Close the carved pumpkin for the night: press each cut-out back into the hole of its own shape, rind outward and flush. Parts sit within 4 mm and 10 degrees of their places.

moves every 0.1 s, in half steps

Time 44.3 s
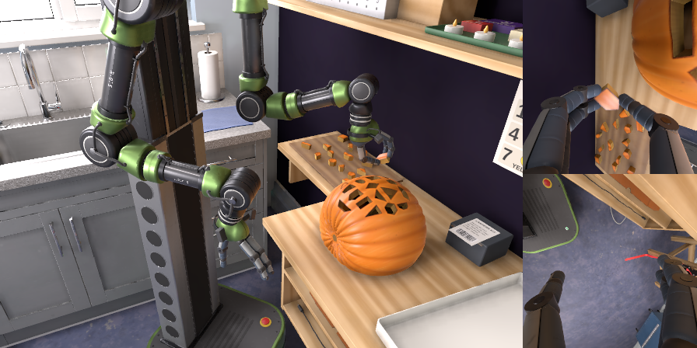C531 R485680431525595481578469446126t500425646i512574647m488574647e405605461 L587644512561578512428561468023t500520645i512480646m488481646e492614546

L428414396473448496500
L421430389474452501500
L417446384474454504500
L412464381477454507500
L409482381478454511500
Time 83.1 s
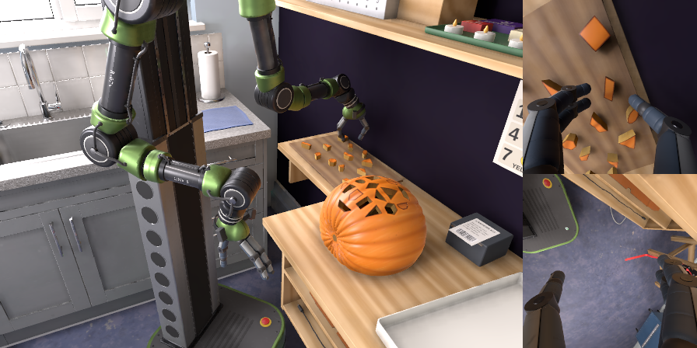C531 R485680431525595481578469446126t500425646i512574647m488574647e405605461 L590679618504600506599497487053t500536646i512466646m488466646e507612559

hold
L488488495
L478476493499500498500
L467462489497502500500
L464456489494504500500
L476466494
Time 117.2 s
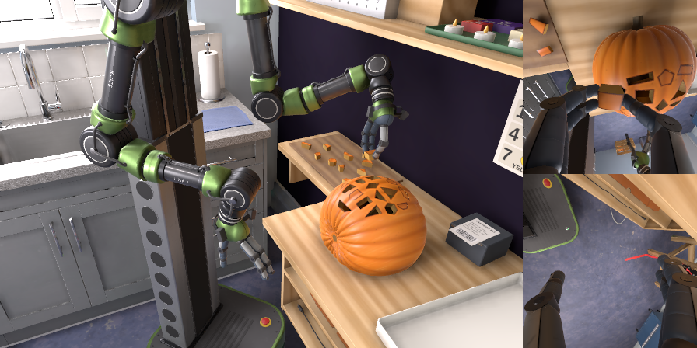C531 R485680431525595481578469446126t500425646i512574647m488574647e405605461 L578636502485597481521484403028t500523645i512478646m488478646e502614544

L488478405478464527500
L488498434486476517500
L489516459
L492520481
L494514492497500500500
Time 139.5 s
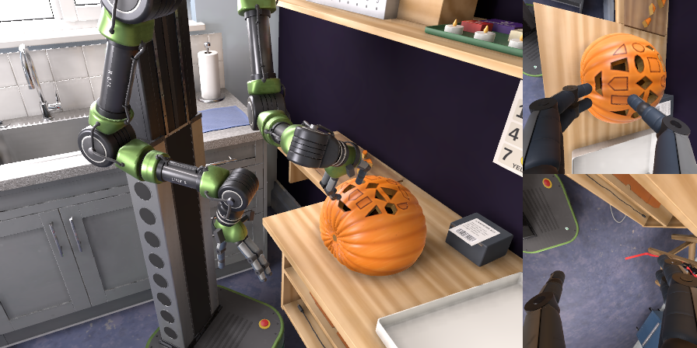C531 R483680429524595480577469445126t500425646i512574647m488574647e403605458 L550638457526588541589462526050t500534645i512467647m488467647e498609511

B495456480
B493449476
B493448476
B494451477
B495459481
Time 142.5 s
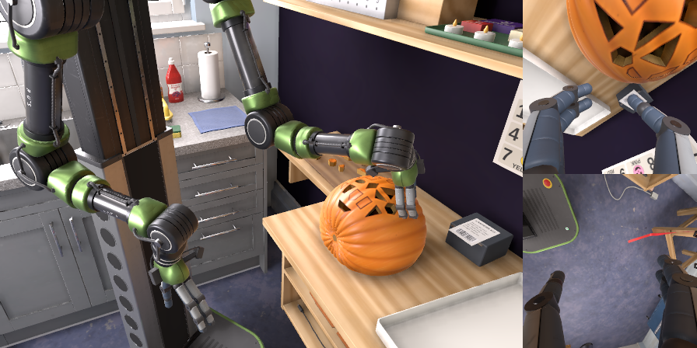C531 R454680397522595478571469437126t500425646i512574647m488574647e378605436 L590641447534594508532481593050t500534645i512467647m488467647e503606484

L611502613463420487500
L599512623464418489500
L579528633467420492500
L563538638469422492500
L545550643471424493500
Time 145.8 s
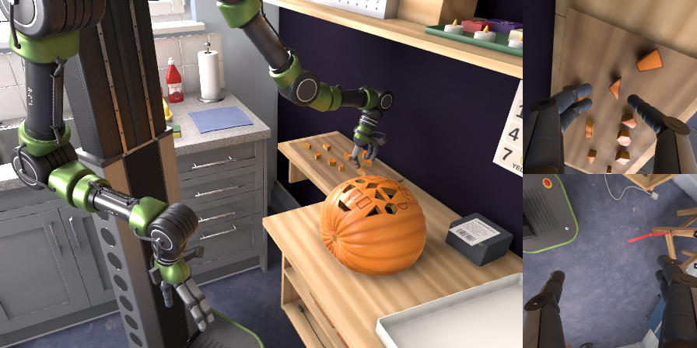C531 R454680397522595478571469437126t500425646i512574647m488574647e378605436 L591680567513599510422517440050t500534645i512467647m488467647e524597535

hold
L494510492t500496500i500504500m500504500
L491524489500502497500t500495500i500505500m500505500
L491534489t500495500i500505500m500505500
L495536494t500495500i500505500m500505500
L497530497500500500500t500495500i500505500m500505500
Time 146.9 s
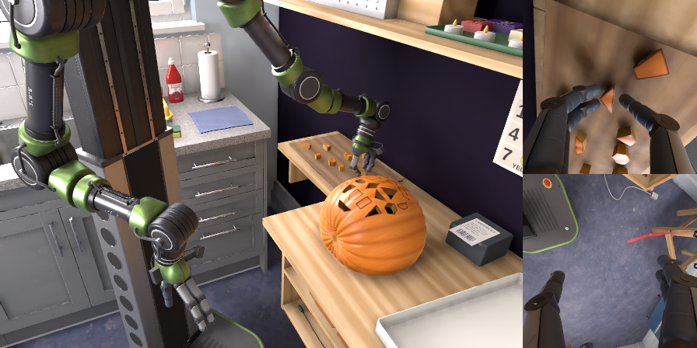C531 R454680397522595478571469437126t500425646i512574647m488574647e378605436 L591689566514598510421517441024t500521645i512479647m488480647e526595535

Lt500495500i500505500m500505500
Lt500495500i500505500m500505500
Lt500495500i500505500m500505500
Lt500495500i500506500m500505500
Lt500495500i500506500m500505500
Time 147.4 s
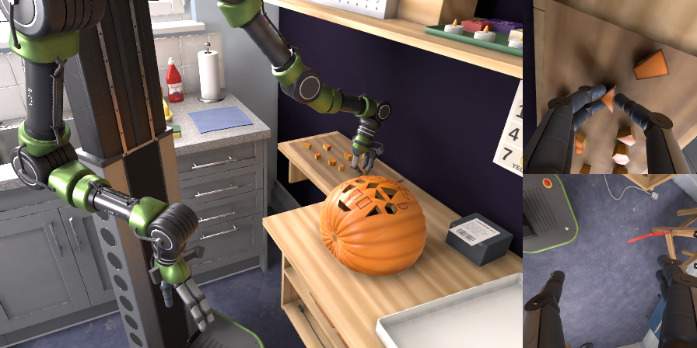C531 R454680397522595478571469437126t500425646i512574647m488574647e378605436 L591689566514598510421517441010t500514646i512487647m488486647e526595536

Lt500500499i500506500m500501500
L496494498t500497499i500502499m500502499
L496486498t500494497i500504498m500505498
L497472500t500490496i500504497m500506497
L497458500t500493497i500504498m500505498
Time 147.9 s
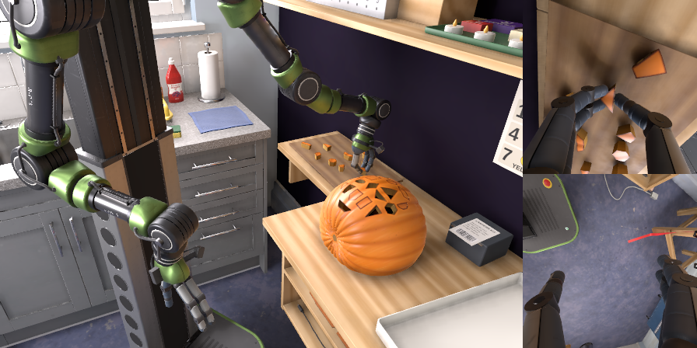C531 R454680397522595478571469437126t500425646i512574647m488574647e378605436 L591687566514598510421517441008t500513645i512489647m488488647e525596535

L497454500
L497460500t500494498
L497474500i500505498m500505498
Lt500493498
Lm500506498
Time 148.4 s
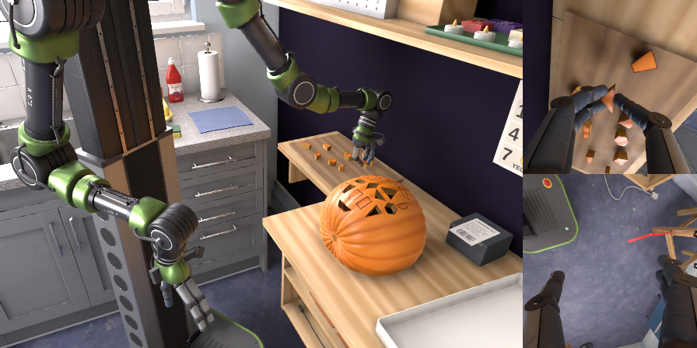C531 R454680397522595478571469437126t500425646i512574647m488574647e378605436 L591680566514598510421517441007t500513645i512489646m488488646e522598534

hold
hold
L511492488502512496500
L523486475503526495500
L541478455504542492500
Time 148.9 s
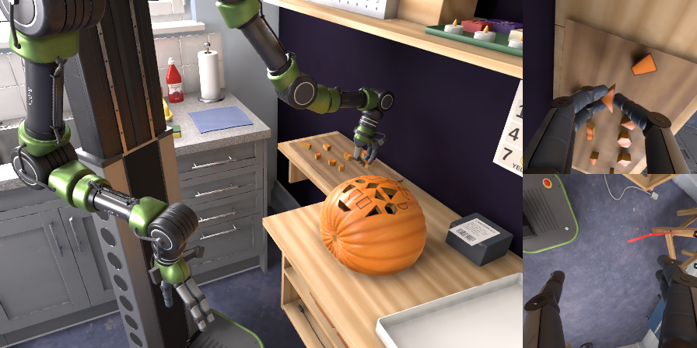C531 R454680397522595478571469437126t500425646i512574647m488574647e378605436 L593679564516598510418519446007t500513645i512489646m488488646e522598532

L550474442505556490500
L558466420505572488500
L559462403505582488500
L553460389506588492500
L544462382508588494500
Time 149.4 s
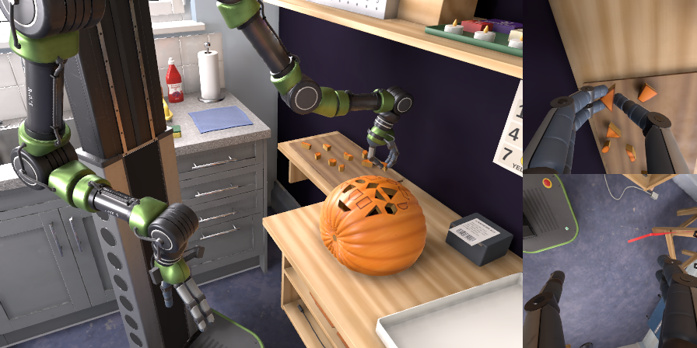C531 R454680397522595478571469437126t500425646i512574647m488574647e378605436 L605672546527596502404527496007t500512645i512489646m488488646e525599524

L534464376507588496500
L526464376507588496500
L518464379510590497500
L514462383512590498500
L510460389513590497500
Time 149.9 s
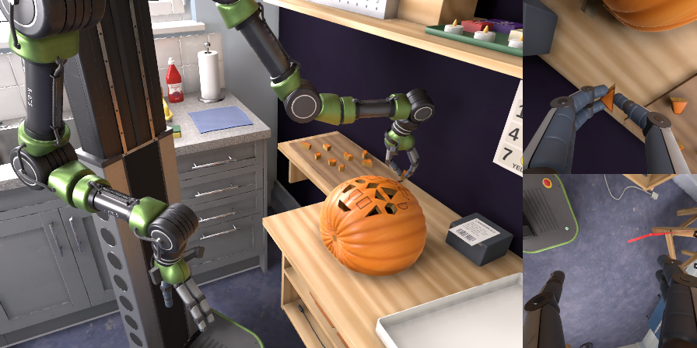C531 R454680397522595478571469437126t500425646i512574647m488574647e378605436 L612664519526596489425527560007t500512645i512489646m488488646e524600512

L510456392516588497500
L507450394517588496500
L506444393519588497500
L498438389520588496500
L490434383521586497500
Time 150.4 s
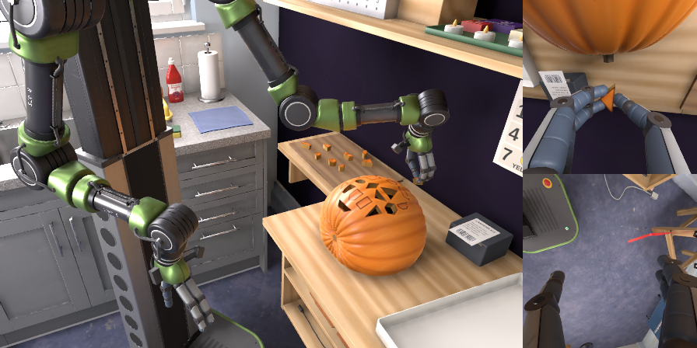C531 R454680397522595478571469437126t500425646i512574647m488574647e378605436 L614653495519597487481517597007t500512645i512489646m488488646e522601501

L472432377524586501500
L456430374525584505500t500492497i500506498
L436436378526584509500m500507498
L420442384527582514500
L401452403530580519500
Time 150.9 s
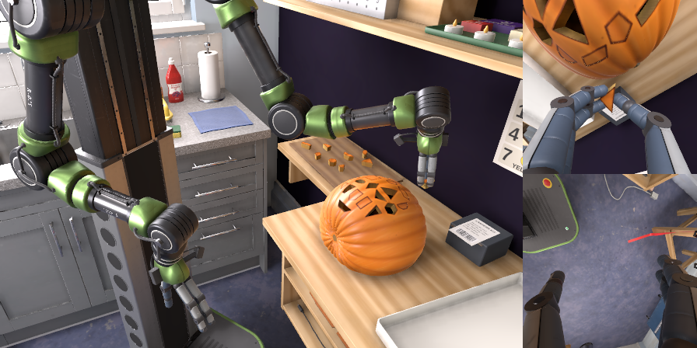C531 R454680397522595478571469437126t500425646i512574647m488574647e378605436 L604639468509600497544499590007t500512645i512489646m488488647e515603491

L390462420531578524500
L387474447530574527500
L393484467529568528500
L406492488526558528500
L423498499524548525500
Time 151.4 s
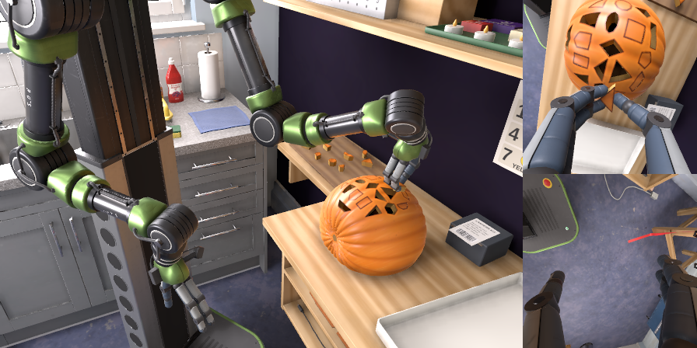C531 R454680397522595478571469437126t500425646i512574647m488574647e378605436 L580633457494598519585495553007t500512645i512489646m488488647e504607487

L450512509517532517500
L472524511508516509500
L489524509
L495518507
hold
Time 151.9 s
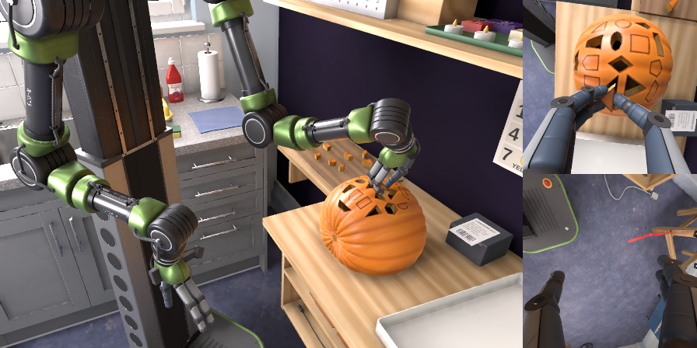C531 R454680397522595478571469437126t500425646i512574647m488574647e378605436 L574637458490596527592498540007t500512645i512489646m488488647e500609489

L497502503500500500500
hold
L498498501
hold
hold
hold
L500500503
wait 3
L497506505502500496500
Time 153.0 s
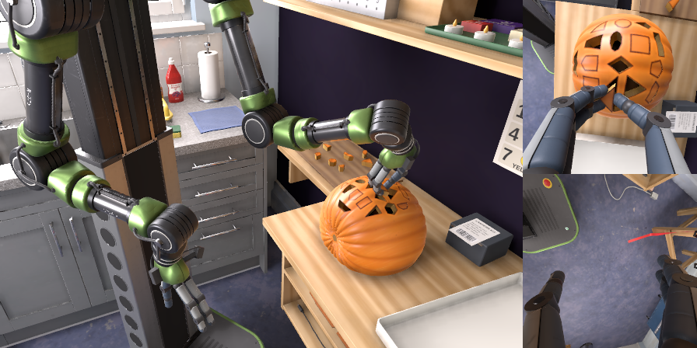C531 R454680397522595478571469437126t500425646i512574647m488574647e378605436 L574638459490596527592499540007t500512645i512489646m488488647e500609490

L498512510501500492500
L498516510501500492500
L498514507
L498510504
L498506504
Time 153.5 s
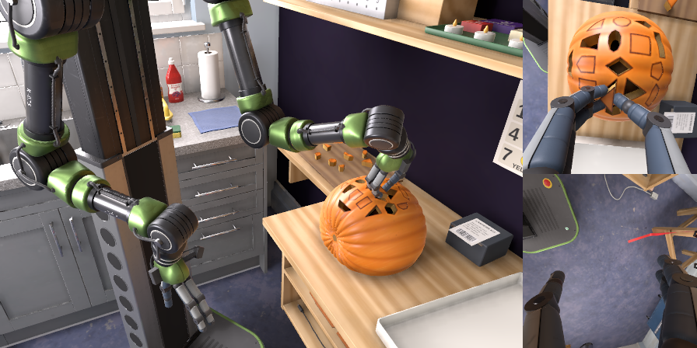C531 R454680397522595478571469437126t500425646i512574647m488574647e378605436 L574641460494596528592494540007t500512645i512489646m488488647e497610491

hold
hold
L498498501
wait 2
L498498501502500499500
L498502501
L500508503
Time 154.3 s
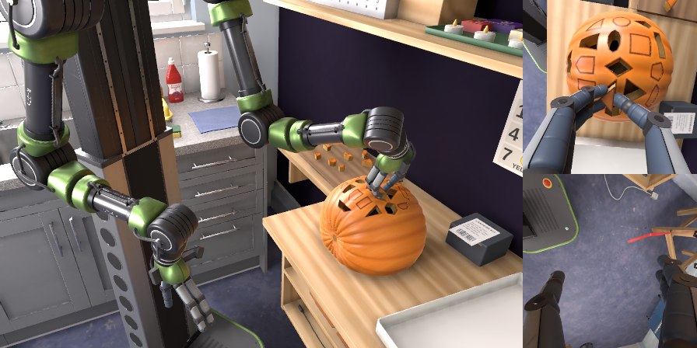C531 R454680397522595478571469437126t500425646i512574647m488574647e378605436 L574641460494596528592494540007t500512645i512489646m488488647e497610491

L500514506
L498514507
L500510506500500500500
hold
hold
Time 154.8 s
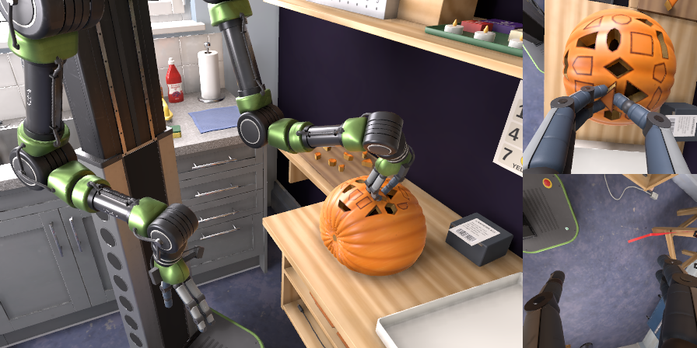C531 R454680397522595478571469437126t500425646i512574647m488574647e378605436 L574644461494596529592494540007t500512645i512489646m488488647e496610492

L498500501
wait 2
Lt500496498i500503499m500504498
Lt500501500i500501500m500501500
Lt500502500i500498500m500499500
Lt500503500i500497500m500497500
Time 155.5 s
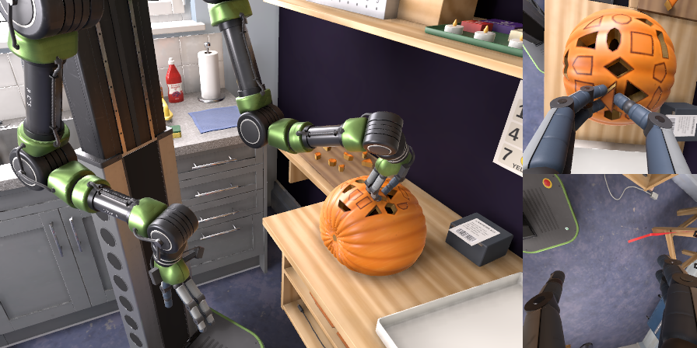C531 R454680397522595478571469437126t500425646i512574647m488574647e378605436 L574644461494596529592494540010t500514645i512487647m488486647e496610492

Lt500504500i500496500m500496500
Lt500505500i500495500m500495500
Lt500505501m500497500
Lt500504501
L497494500t500503501
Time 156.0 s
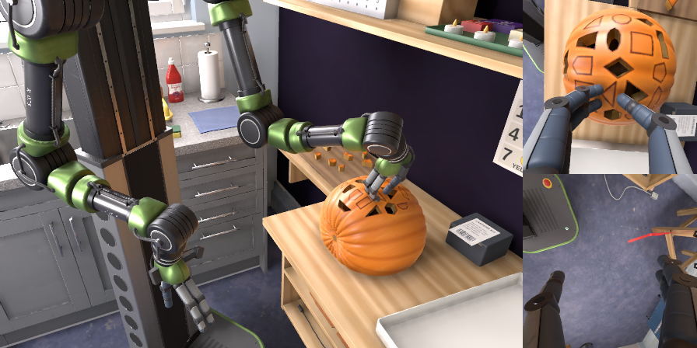C531 R454680397522595478571469437126t500425646i512574647m488574647e378605436 L574644461494596529592494540019t500518645i512482647m488482647e496610492

L497482497
L489478491
L471486485t500499500
L466502487
L475514498
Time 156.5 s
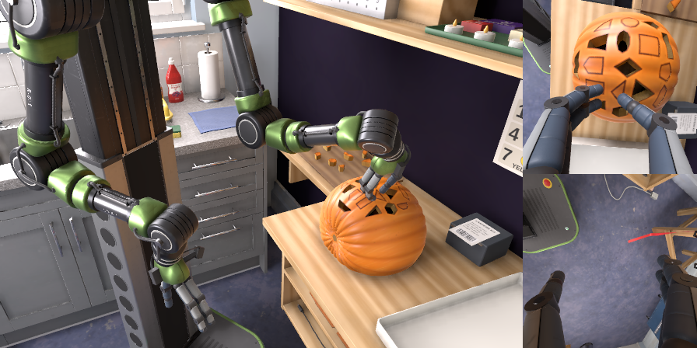C531 R454680397522595478571469437126t500425646i512574647m488574647e378605436 L570642458494596529592494540020t500519646i512482647m488482647e495610492

L488520505
L498520507
L500514506
hold
Lt500501500
hold
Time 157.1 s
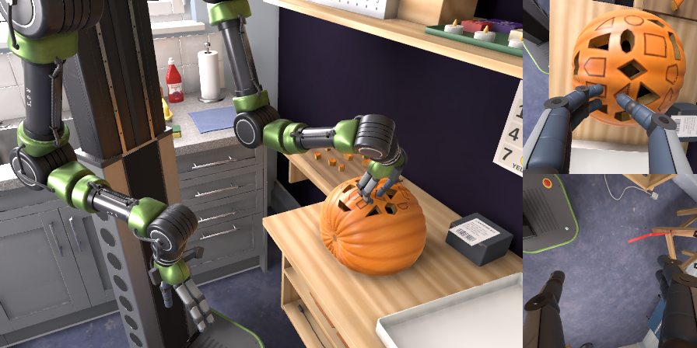C531 R454680397522595478571469437126t500425646i512574647m488574647e378605436 L569644459495596529592493540019t500518645i512482647m488482647e494611493

hold
L497484497t500510500i500492500m500492500
L496462495t500521500i500484500m500484500
L504442520497494500500t500526500i500479500m500479500
L511434556496488498500t500516500
L516438599493482498500t500506500
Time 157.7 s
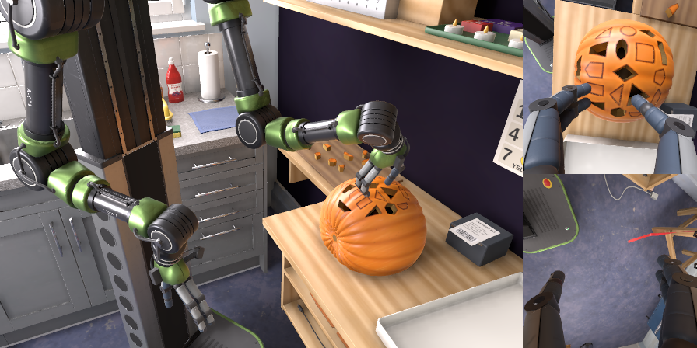C531 R454680397522595478571469437126t500425646i512574647m488574647e378605436 L570636462494596527590494542061t500542645i512464647m488463647e495610493

L515450629493478498500
L514480646492476496500t500499500
L510510651493474495500
L505540648493474495500
L501558643493474495500
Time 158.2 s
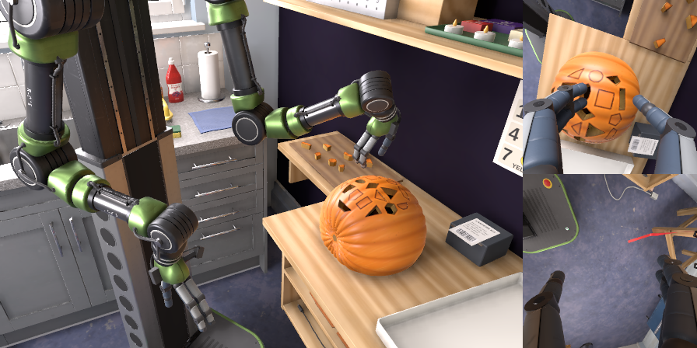C531 R454680397522595478571469437126t500425646i512574647m488574647e378605436 L573633492492598519581495559065t500542645i512460647m488460647e491613503

L494570639492474496500
L492572638490474495500
L491568641492474494500
L491562644495474494500
L492558646495476494500
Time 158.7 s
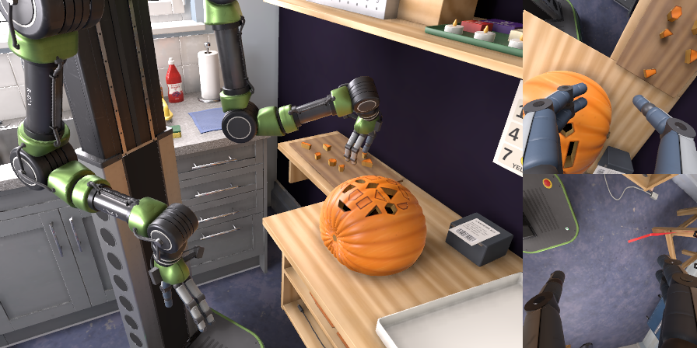C531 R454680397522595478571469437126t500425646i512574647m488574647e378605436 L572648523492599511567498574065t500542645i512460647m488460647e481614510

L491558647496476495500
L490560645496476493500
L488564644496474493500
L487568639495474491500
L486568638495474491500
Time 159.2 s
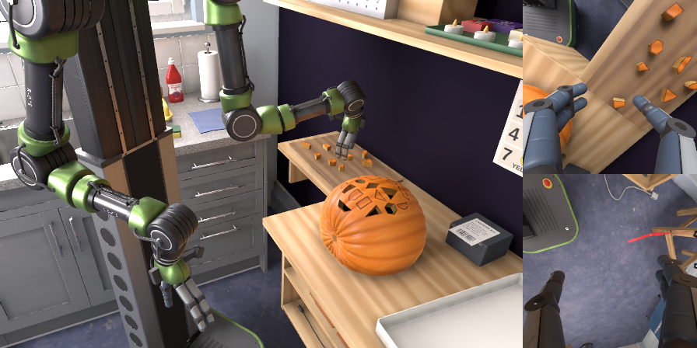C531 R454680397522595478571469437126t500425646i512574647m488574647e378605436 L570662555495600504552499585065t500542645i512460647m488460647e482614512

L485564634496476493500
L484554626496478493500
L484544614498482494500
L487534595498484494500
L491534563
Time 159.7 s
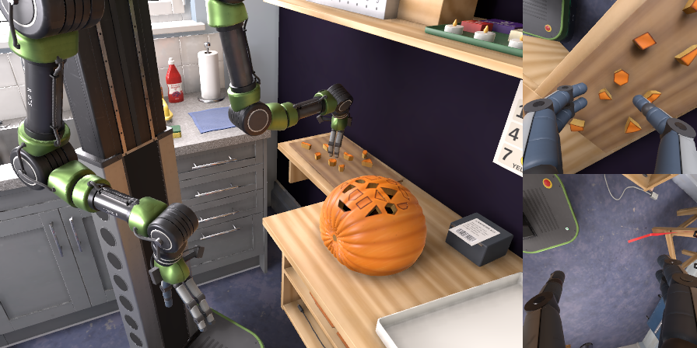C531 R454680397522595478571469437126t500425646i512574647m488574647e378605436 L567674581499600500537501593065t500542645i512460647m488460647e488613519

L495534531
L496528508
L498518501
hold
hold
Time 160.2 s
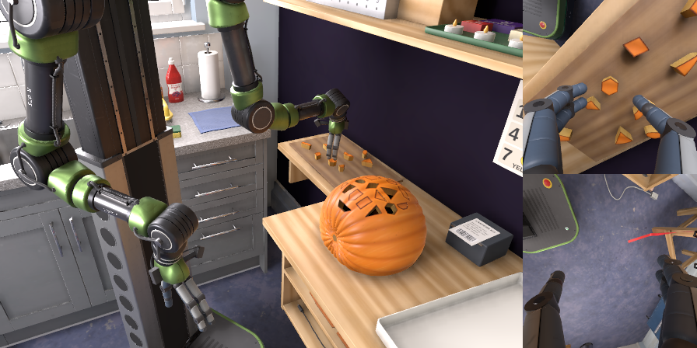C531 R454680397522595478571469437126t500425646i512574647m488574647e378605436 L567680585500600500536500593065t500542645i512460647m488460647e490613521

hold
hold
hold
L497498497
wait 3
L497484500499486498500
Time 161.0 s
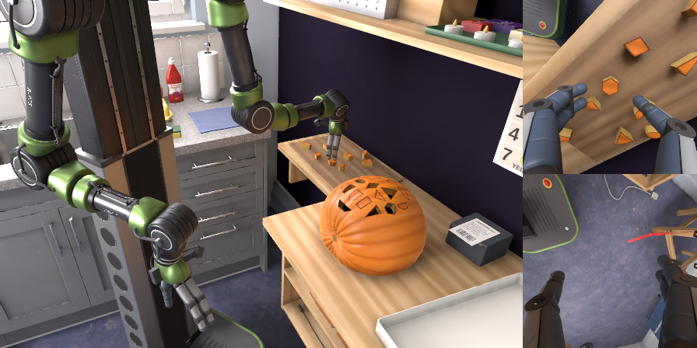C531 R454680397522595478571469437126t500425646i512574647m488574647e378605436 L567680585500600500536500593065t500542645i512460647m488460647e490613520

L494470500500472497500
L496460501500456497500
L496460501499444498500
L497472503497428500500
L497486503497418503500
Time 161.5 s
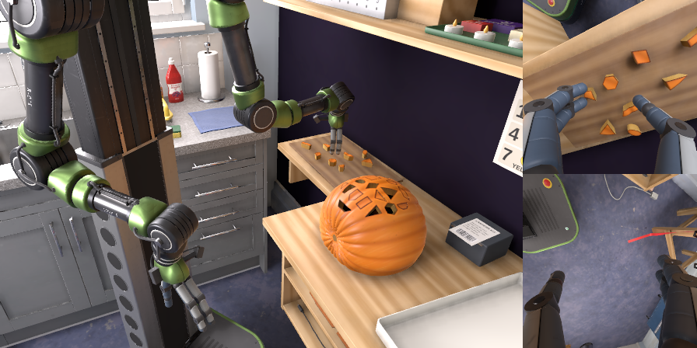C531 R454680397522595478571469437126t500425646i512574647m488574647e378605436 L566673585502600499502501600065t500542645i512460647m488460647e492612521

L498498504498412501500
L497500503498412501500
L497492503498412501500
L498484501500412503500
L501488502500414506500
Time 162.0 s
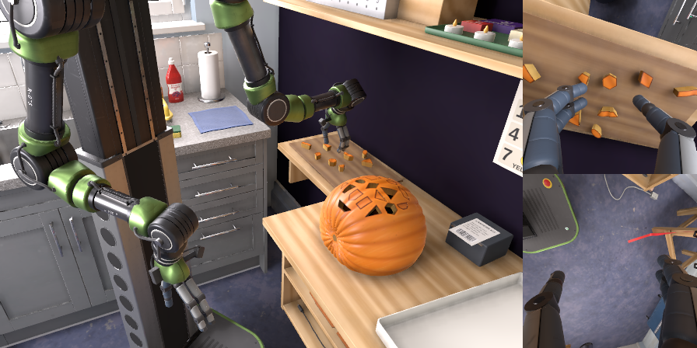C531 R454680397522595478571469437126t500425646i512574647m488574647e378605436 L566672586502600499439502579065t500542645i512460647m488460647e502609527

L500502500500420506500
L496518498500430503500
L492530496500442500500
L492534496500460500500
L493532498500476500500
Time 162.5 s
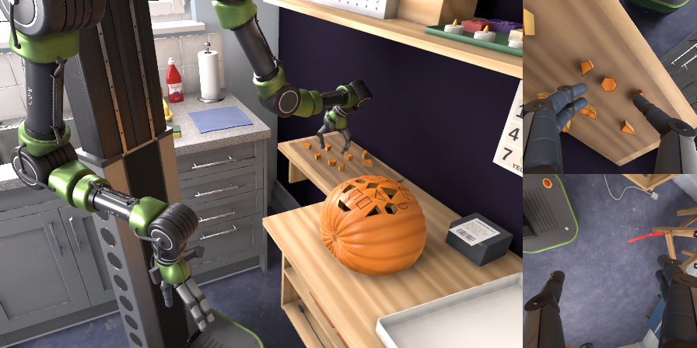C531 R454680397522595478571469437126t500425646i512574647m488574647e378605436 L565676586500600500408500539065t500542645i512460647m488460647e510605533

L494524500
L497514500500496500500
hold
hold
hold
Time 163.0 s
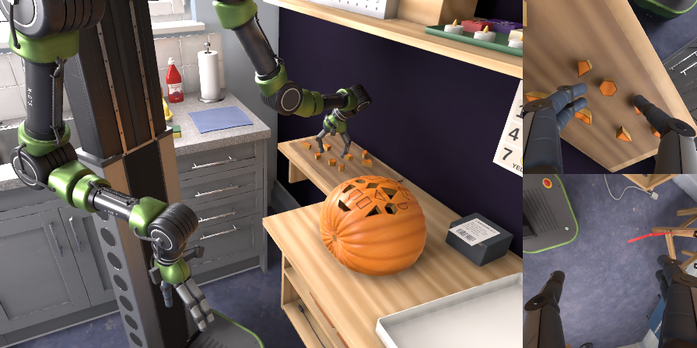C531 R454680397522595478571469437126t500425646i512574647m488574647e378605436 L565679586500600500406500535065t500542645i512460647m488460647e511604534

L497512497t500496500i500504500m500504500
L497526497t500495500i500505500m500505500
L497538497t500495500i500505500m500505500
L499538498t500495500i500505500m500505500
L499532498502500499500t500495500i500505500m500505500
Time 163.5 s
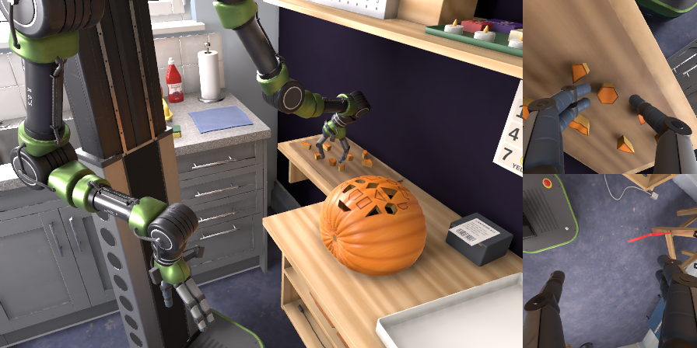C531 R454680397522595478571469437126t500425646i512574647m488574647e378605436 L565686586500600500406500535053t500536645i512466647m488466647e513603535

L499522498t500495500i500505500m500505500
Lt500495500i500505500m500506500
L497504500t500495500i500505500m500506500
Lt500495500i500506500m500506500
L497500500t500495500i500506500m500506500
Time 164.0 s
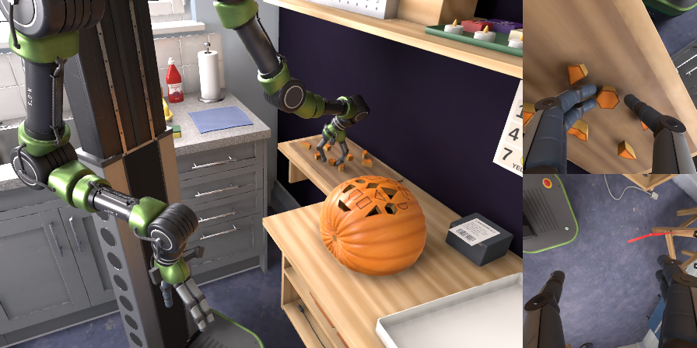C531 R454680397522595478571469437126t500425646i512574647m488574647e378605436 L565689586500600500406500535037t500528646i512473647m488474647e514602535

Lt500495500i500506500m500506500
Lt500495500i500506500m500506500
Lt500495500i500506500m500506500
Lt500495500i500506500m500506500
Lt500499500i500506500m500501500
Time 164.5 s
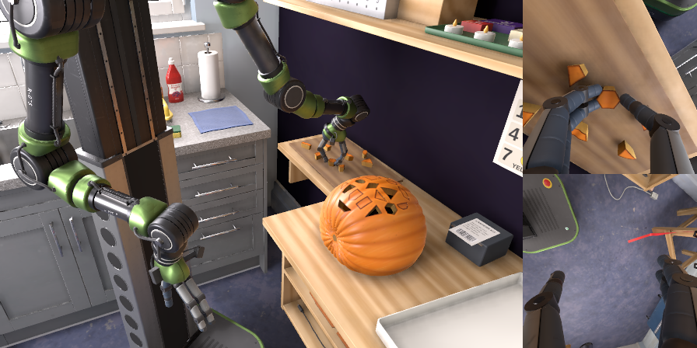C531 R454680397522595478571469437126t500425646i512574647m488574647e378605436 L565689586500600500406500535025t500522646i512481647m488481648e514602535

L499494498t500498499i500502499m500503499
L499486498t500494498i500503498m500505498
L499472498t500491497i500505498m500507498
L497458500t500493498i500504498m500505498
L496454498m500506498
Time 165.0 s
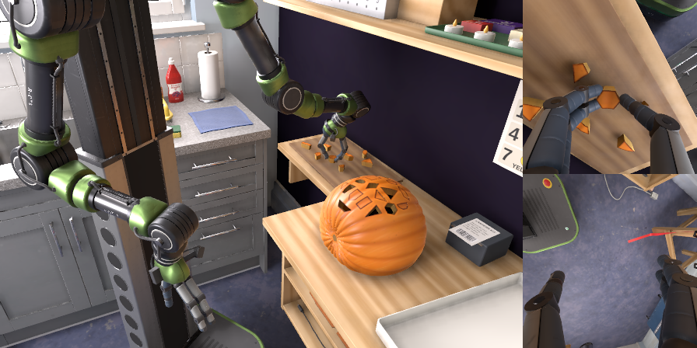C531 R454680397522595478571469437126t500425646i512574647m488574647e378605436 L565684586500600500406500535023t500522645i512481646m488481647e512603534

L497458500i500505498
L497474500i500505499
Lt500493498
hold
L499498498
hold
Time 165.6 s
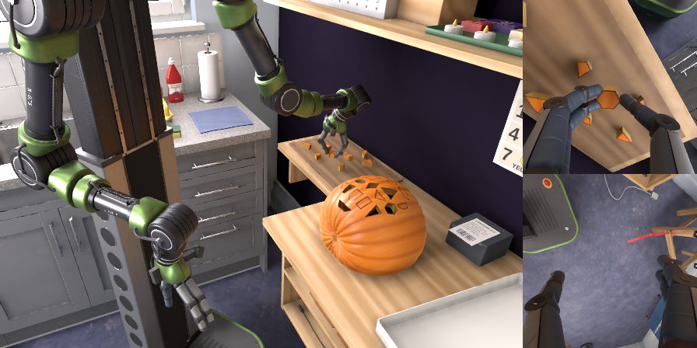C531 R454680397522595478571469437126t500425646i512574647m488574647e378605436 L565680586500600500406500535023t500522645i512481647m488481647e511604534

L500496497502498499500i500506498m500507498
L516492491505492493500t500492498
L538488480511486488500
L565480466516476481500
L585472452520470475500
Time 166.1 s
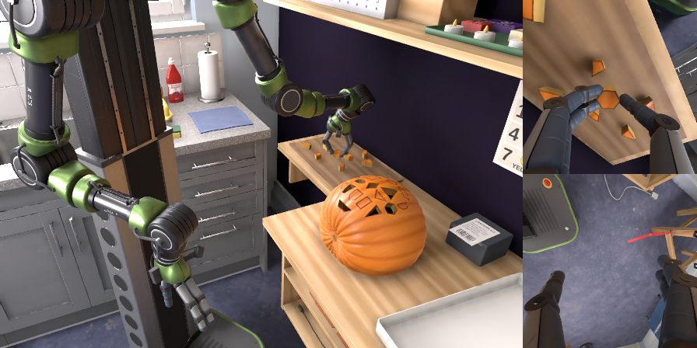C531 R454680397522595478571469437126t500425646i512574647m488574647e378605436 L571678583506600506404504528023t500521645i512482646m488481647e512604532

L599466431524462469500
L606462412524458466500
L604462393523456465500t500492497
L596464382523454465500
L584466371521452466500
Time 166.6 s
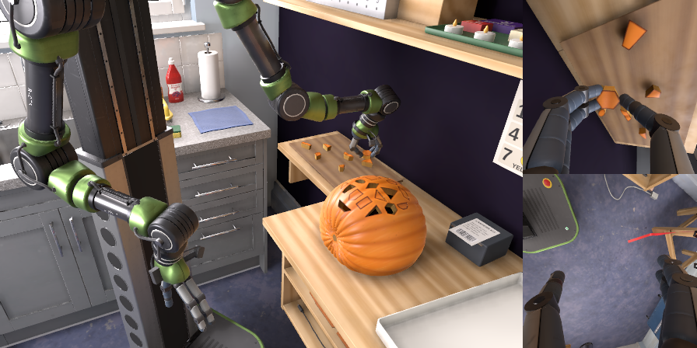C531 R454680397522595478571469437126t500425646i512574647m488574647e378605436 L595671564524593529403525499023t500521645i512482646m488481647e516604523

L573464364520448465500
L560456360517442462500
L550446361514438461500
L538432363512434461500
L528424363509434461500
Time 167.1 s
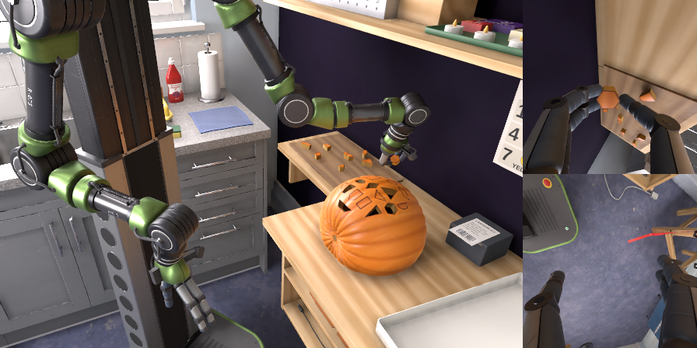C531 R454680397522595478571469437126t500425646i512574647m488574647e378605436 L609660534529579554422552465023t500521645i512482646m488481647e520603510

L517420362506438464500
L508424362504444468500
L499430359502450472500
L490434356501456476500
L478444353499462477500
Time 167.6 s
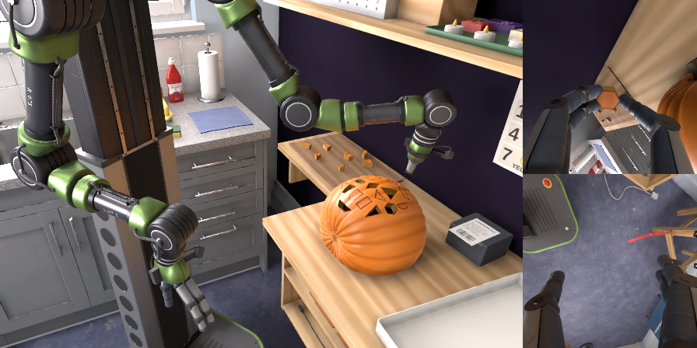C531 R454680397522595478571469437126t500425646i512574647m488574647e378605436 L611644503521571568457569442023t500521645i512482646m488481647e523600498

L467450353497464479500
L455458354496464480500
L446466357493460480500
L433478360489456481500
L423490366484450482500
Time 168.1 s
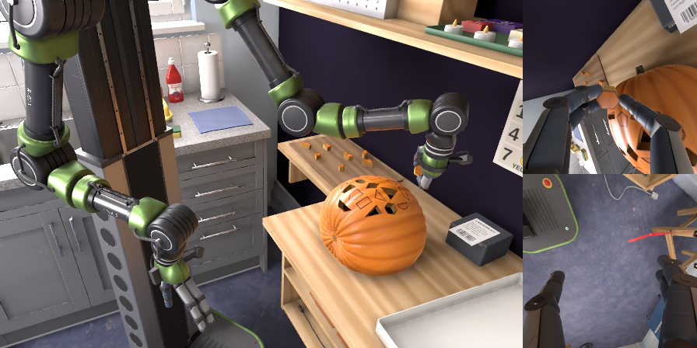C531 R454680397522595478571469437126t500425646i512574647m488574647e378605436 L601635471512570570488571431023t500521645i512482646m488481647e522598485

L416504380480444483500
L418514397477438485500
L426520416475440489500
L438522437477446491500
L457526468483464496500t500492498i500507498m500508497
